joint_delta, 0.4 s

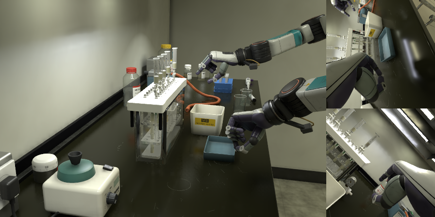R joints 54 53 -77 104 -12 -44 82, 627 -205 181, 60 -1 -80, 79 17 59, 20, tips 15 20 122, 15 75 123, 6 36 87, -9 31 78, -18 32 70. L joints 56 59 -93 113 8 -41 24, 497 206 67, 48 33 -81, -56 83 1, 0, tips 17 -39 104, 20 -54 103, 7 -33 77, -8 -30 70, -17 -31 62. Torso joints 578. Camera 495 1062 441, 21 -93 -29, -97 -23 1

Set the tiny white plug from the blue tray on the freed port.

R501499500498501500499501t500500500i500501500m500500500r500500500l500500500 L509480505503489484485500t500497499i500502500m500500500r499500500l500499502
